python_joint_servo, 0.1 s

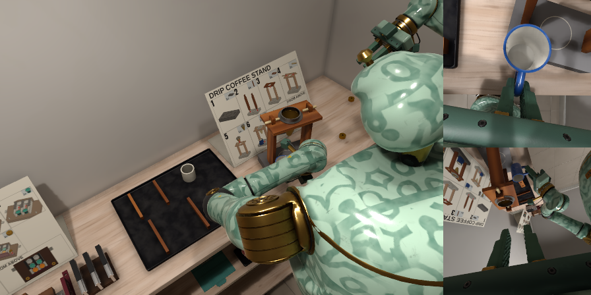R joints 87 51 -65 76 -82 107 -100, 509 -223 1237, -9 81 -58, -99 -12 0, 22. L joints 48 15 -76 109 68 -127 133, 403 28 918, 40 6 -91, 16 -99 0, 11. Torso joints 405. Base. Camera -245 354 1824, 68 -11 -72, -25 -96 -9
right.servo_j([1.526, 0.894, -1.128, 1.327, -1.431, 1.871, -1.753])
right.gripper.move(0.022)
left.servo_j([0.844, 0.268, -1.334, 1.903, 1.194, -2.223, 2.323])
left.gripper.move(0.011)
torso.move(0.405)
base.move(0.000, 0.000, 0.000)

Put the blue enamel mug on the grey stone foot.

right.servo_j([1.525, 0.894, -1.128, 1.328, -1.430, 1.869, -1.752])
left.servo_j([0.911, 0.163, -1.339, 1.732, 1.158, -2.103, 2.188])
left.gripper.move(0.000)
